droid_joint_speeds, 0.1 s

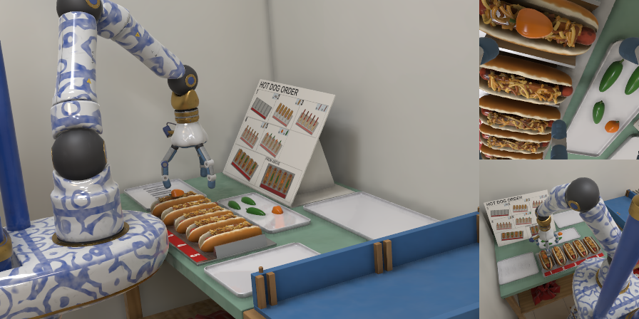R joints -71 28 -44 116 26 46 27, 389 226 91, 0 -1 -100, 97 -25 0, 117, tips 0 -66 147, 57 33 147, -58 33 147. Torso joints 548. Base. Camera -300 -1544 609, 41 88 -24, 89 -44 -9

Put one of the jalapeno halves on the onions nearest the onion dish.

[0.36, 0.31, -0.14, -0.21, 0.31, 0.15, 0.53, 0.29, 0.000, 0.016, 0.001, -0.029, -0.017, -0.001, 0.026, -0.016, 0.000, 0.000, 0.000, 0.000, 0.00]
